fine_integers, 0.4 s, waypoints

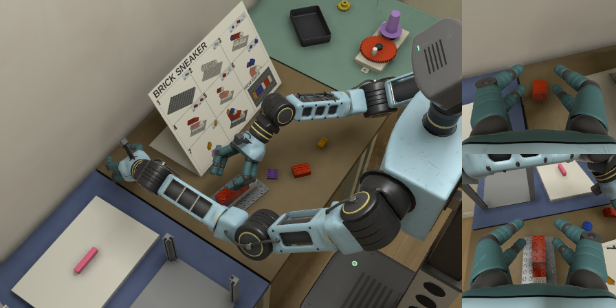R 458 195 136, 18 79 -58, 98 -21 0, 44, tips 19 -30 131, 19 30 131, -19 31 132, -19 -31 131. L 753 274 71, 79 -22 -58, -27 -96 0, 44, tips 19 30 131, 19 -31 131, -19 -30 131, -19 30 131. Base. Camera -39 832 1446, 34 -45 -83, -82 -58 -2
45791,19495,13638,-18507,-14925,-9557,4447,1859,-3024,13131,1857,3043,13147,-1857,3089,13162,-1857,-3067,13140,75277,27439,7071,26584,-3684,13757,4438,1858,3006,13123,1857,-3052,13128,-1857,-3049,13126,-1857,3029,13129,0,0,0

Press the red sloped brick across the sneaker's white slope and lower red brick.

45800,19486,13632,-18507,-14923,-9557,4408,1859,-3064,13130,1857,3080,13140,-1857,3051,13157,-1857,-3074,13141,75480,27115,3582,26398,-3847,13746,3426,1858,2506,13123,1857,-2552,13128,-1857,-2549,13126,-1857,2530,13129,-3,0,0
